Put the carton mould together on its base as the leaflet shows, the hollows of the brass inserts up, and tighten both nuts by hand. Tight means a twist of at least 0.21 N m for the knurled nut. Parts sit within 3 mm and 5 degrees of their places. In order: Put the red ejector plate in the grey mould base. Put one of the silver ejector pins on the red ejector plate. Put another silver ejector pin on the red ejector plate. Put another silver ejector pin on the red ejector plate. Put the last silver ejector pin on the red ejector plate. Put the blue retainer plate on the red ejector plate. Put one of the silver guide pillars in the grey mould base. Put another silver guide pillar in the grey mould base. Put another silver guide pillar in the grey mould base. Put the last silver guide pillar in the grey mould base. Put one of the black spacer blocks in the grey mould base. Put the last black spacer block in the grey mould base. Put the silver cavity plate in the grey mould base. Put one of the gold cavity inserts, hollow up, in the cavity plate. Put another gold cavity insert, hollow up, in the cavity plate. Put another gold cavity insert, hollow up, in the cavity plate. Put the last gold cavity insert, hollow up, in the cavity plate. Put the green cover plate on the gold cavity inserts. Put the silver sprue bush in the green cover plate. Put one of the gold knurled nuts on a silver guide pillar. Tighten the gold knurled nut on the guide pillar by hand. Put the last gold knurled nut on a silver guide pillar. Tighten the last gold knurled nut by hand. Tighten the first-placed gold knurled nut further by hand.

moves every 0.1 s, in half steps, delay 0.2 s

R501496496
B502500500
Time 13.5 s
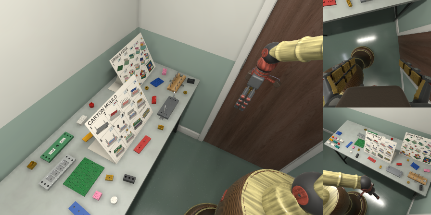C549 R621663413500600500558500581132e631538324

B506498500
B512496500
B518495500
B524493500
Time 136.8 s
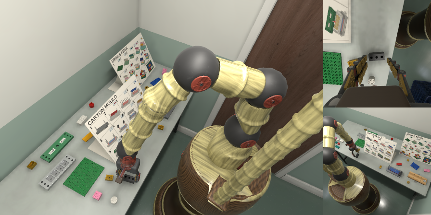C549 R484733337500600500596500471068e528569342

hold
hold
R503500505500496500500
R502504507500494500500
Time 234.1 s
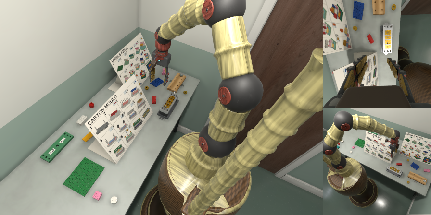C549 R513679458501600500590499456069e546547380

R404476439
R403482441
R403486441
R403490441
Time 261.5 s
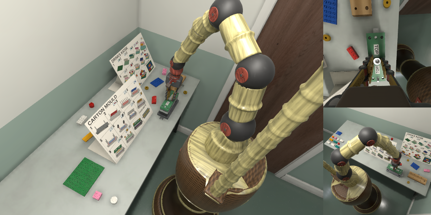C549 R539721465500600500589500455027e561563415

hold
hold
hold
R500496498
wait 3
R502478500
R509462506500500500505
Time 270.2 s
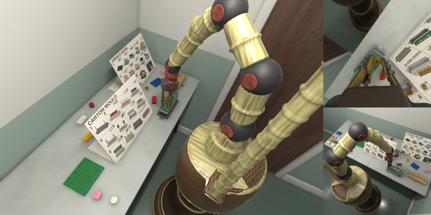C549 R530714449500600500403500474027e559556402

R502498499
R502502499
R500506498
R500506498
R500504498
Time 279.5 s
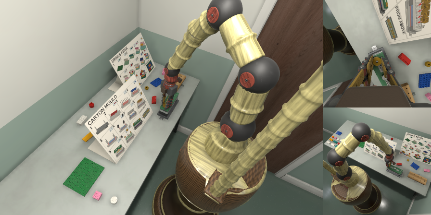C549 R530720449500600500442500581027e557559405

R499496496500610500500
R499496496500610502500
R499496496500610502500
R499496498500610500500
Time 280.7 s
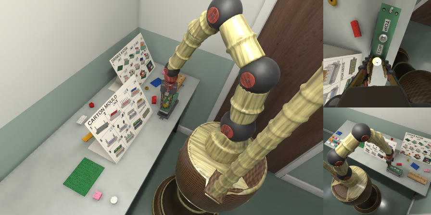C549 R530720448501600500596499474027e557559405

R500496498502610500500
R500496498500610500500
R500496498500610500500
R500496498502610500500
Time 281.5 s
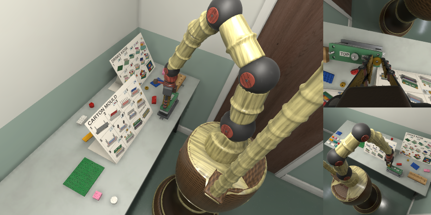C549 R530720449500600500467500406027e557559405

R503498497502524500500
hold
hold
hold
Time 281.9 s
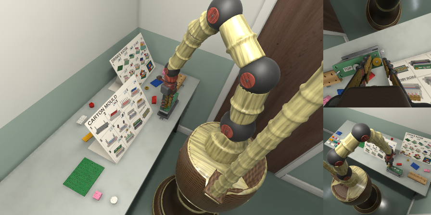C549 R530720448500600500433500426037e557559405

hold
R500498498500454500500
R500496498500408500500
R500496498500390500500
R500496498500390500500
R502498499500390500500
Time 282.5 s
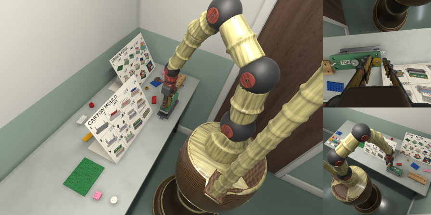C549 R530720448500600500460500408037e557559405

R502498499500390500500
R502498499500390500500
R500496498500390500500
R500496498500390500500
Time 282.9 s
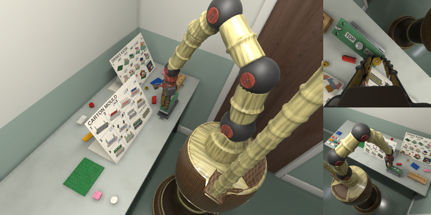C549 R530720448500600500540500408037e557559405

R500496500500390500500
R502498500500390500500
R502498499500390500500
R500496498500390500500
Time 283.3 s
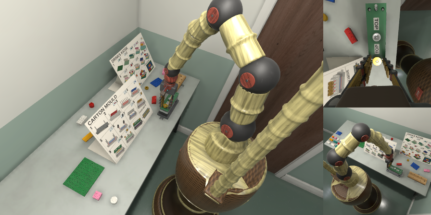C549 R530720448500600500594500467037e557559405

R500496498500390500500
R500496498500390500500
R502498499500390500500
R500498498500390500500
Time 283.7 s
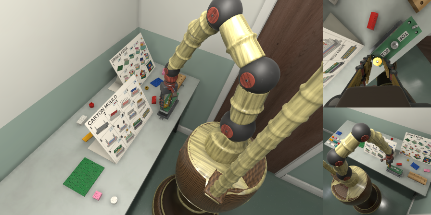C549 R530720448500600500589500546037e557559405

R500498498500390500500
R500496498500390500500
R502496499500390500500
R502496499500390500500
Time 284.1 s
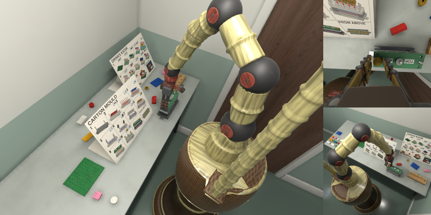C549 R530720448500600500526500596037e557559405

R500496498500390500500
R500498498500390500500
R500498498500390500500
R502498499500390500500
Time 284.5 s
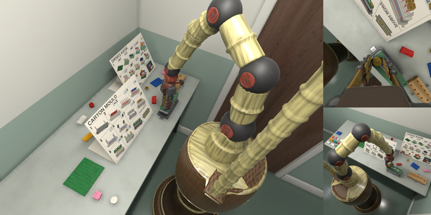C549 R530720448500600500448501585037e557559405

R502496499500390500463
R500496498500390500500
R500496498500396502500
R500498498500434502500
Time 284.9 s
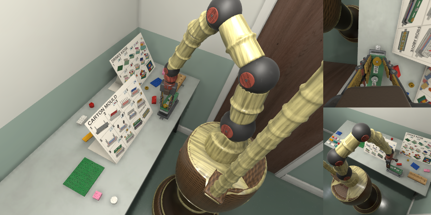C549 R530720448501600500402501520037e557559406

hold
hold
R500496498502508500500
R500496498502546500500
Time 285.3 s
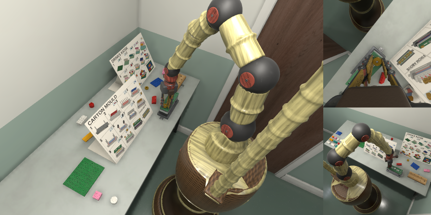C549 R530720448500600500404500470028e557559406

R500496498500586500500
R500496498500606500500
R500496498500610500500
R500496498500610500500
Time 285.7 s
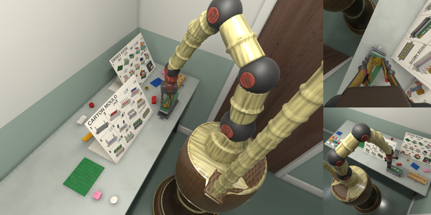C549 R530720448500600500400500503027e557559405

R500496498500610500500
R500496498500610500500
R500496498500612500500
R500496498500612500500
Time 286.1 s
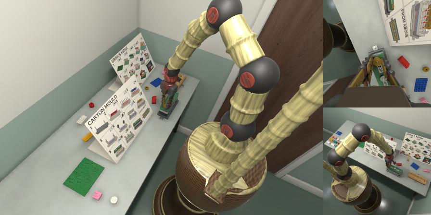C549 R530720448500600500433500575027e557559405

R500496498500610500500
R500496498500610500500
R500496498500610500500
R501496496500610500500
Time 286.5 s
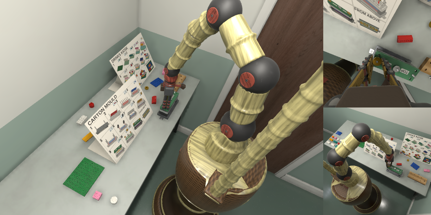C549 R530720449500600500510500600027e557559406

R501496496500610500500
R501496496500610500500
R501496496500610500500
R501496496500610500500
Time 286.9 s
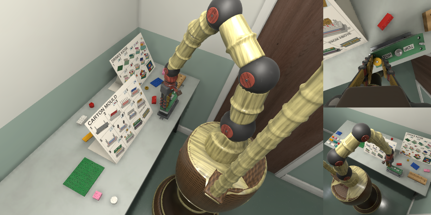C549 R530720449500600500579500561027e557559405

R501496496500610500500
R501496496500610500500
R501496496500610500500
R501496496500612500500
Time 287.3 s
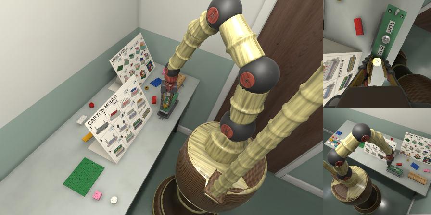C549 R530720449500600500599500484027e557559406

R499496496500612500500
R499496496500610500500
R499496496500610500500
R499496498500610500500
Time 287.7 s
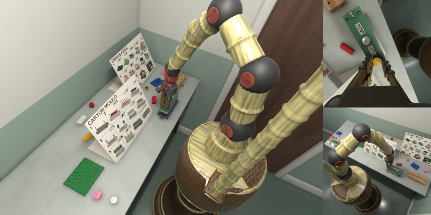C549 R530720449500600500546500411027e557559406

R499496498500610500510
R499496498500610500500
R499496498500602500500
R499496498500564500500
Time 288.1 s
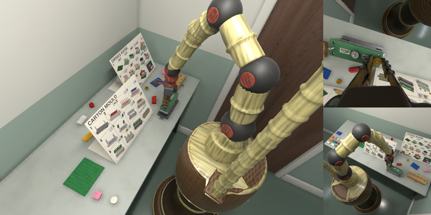C549 R530720449500600500477500403027e557559406

R499496498500524500500
hold
R502498499
hold
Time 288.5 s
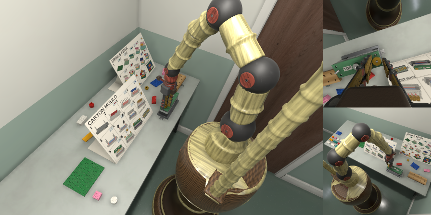C549 R530720448500600500433500426037e557559405

hold
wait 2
R500496498500454500500
R500496498500410500500
R500496498500392500500
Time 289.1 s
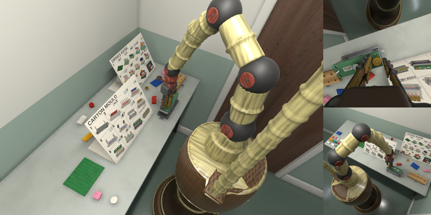C549 R530720448500600500433500425037e557559406

R502498499500390500500
R502498499500390500500
R502498499500390500500
R500496498500390500500
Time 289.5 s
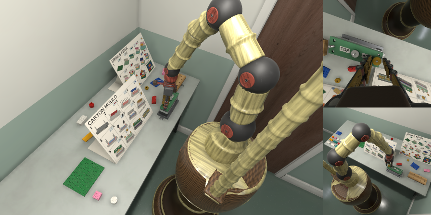C549 R530720448500600500500500400037e557559406

R500496498500390500500
R500496498500390500500
R502498499500390500500
R502498499500390500500
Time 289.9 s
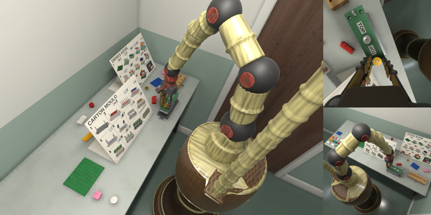C549 R530720448500600500573500432037e557559406

R500496498500390500500
R500496498500390500500
R500496498500390500500
R502498499500390500500
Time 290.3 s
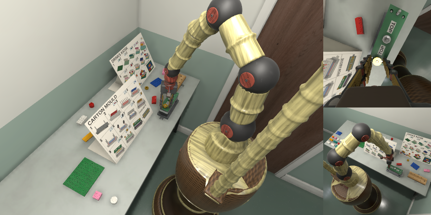C549 R530720448500600500600500507037e557559406

R502498499500390500500
R500498498500390500500
R500496498500390500500
R500496498500390500500
